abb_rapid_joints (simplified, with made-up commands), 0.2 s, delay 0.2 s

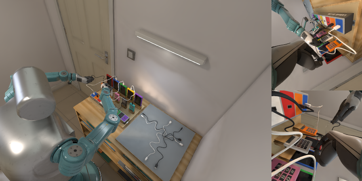R joints 71 -7 -86 53 1 -21 0, 648 168 945, 89 4 -45, 0 100 9, 0, tips 15 37 105, 19 53 107, 6 45 63. L joints 32 70 -41 101 144 -14 -158, 575 324 990, 96 0 -28, 0 100 0, 3, tips 15 -34 124, 16 -59 125, 6 -45 63. Torso joints 319. Base. Camera 29 -522 1843, 58 39 -71, 63 -77 9
T_ROB_R: MoveAbsJ [71.3,-7.4,-86.1,53.2,1.4,-21.2,-0.2], v10, fine, tool0;
T_ROB_R: g_MoveTo 0.0;
T_ROB_R: Set_thumb [15.1,37.3,105.0];
T_ROB_R: Set_index [19.3,52.8,106.8];
T_ROB_R: Set_middle [6.4,44.6,62.8];
T_ROB_L: MoveAbsJ [32.0,69.7,-41.3,101.3,144.4,-13.6,-158.3], v10, fine, tool0;
T_ROB_L: g_MoveTo 2.9;
T_ROB_L: Set_thumb [15.4,-33.8,124.0];
T_ROB_L: Set_index [15.7,-58.5,125.2];
T_ROB_L: Set_middle [6.4,-44.8,63.0];
Set_torso [319.1];
Set_base [0.0,0.0,0.0];

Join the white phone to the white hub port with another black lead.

T_ROB_R: MoveAbsJ [72.4,-6.9,-87.8,54.0,1.2,-21.8,2.1], v40, fine, tool0;
T_ROB_R: Set_thumb [22.2,58.6,92.2];
T_ROB_R: Set_index [24.2,32.2,89.1];
T_ROB_R: Set_middle [6.4,44.7,62.8];
T_ROB_L: MoveAbsJ [32.1,69.7,-41.3,101.3,144.4,-13.6,-158.3], v10, fine, tool0;
T_ROB_L: g_MoveTo 0.0;
T_ROB_L: Set_thumb [18.5,-58.2,114.1];
T_ROB_L: Set_index [19.8,-34.7,115.1];
T_ROB_L: Set_middle [6.4,-44.9,63.1];
Set_base [-0.1,-0.1,0.0];
